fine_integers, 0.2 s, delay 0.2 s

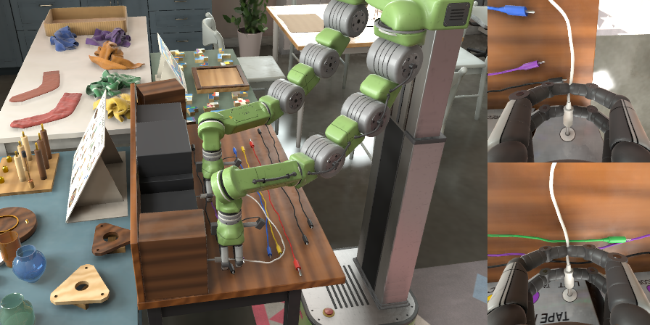R 577 96 31, 0 7 -100, -1 100 7, 0, tips 18 -7 130, 18 5 130, -18 12 129, -18 -12 129. L 575 429 55, -1 0 -100, 5 100 0, 0, tips 19 7 130, 18 -5 130, -18 -12 129, -18 12 129. Base. Camera 735 1472 1022, -15 -84 -53, -98 18 1
57710,9558,3080,115,-31374,-1082,0,1824,-716,13009,1842,492,13025,-1842,1160,12873,-1842,-1241,12890,57507,42925,5535,-757,-31335,-6,0,1856,693,12976,1842,-533,13002,-1842,-1208,12856,-1842,1199,12875,0,0,0

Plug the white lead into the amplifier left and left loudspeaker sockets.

58646,9562,3155,100,-31385,-1086,0,1844,771,11861,1842,-1810,11259,-1842,-926,11512,-1842,937,11516,58418,42845,5731,-766,-31357,-18,0,1841,-768,11883,1842,1734,11194,-1842,818,11493,-1842,-909,11567,5,-1,-2
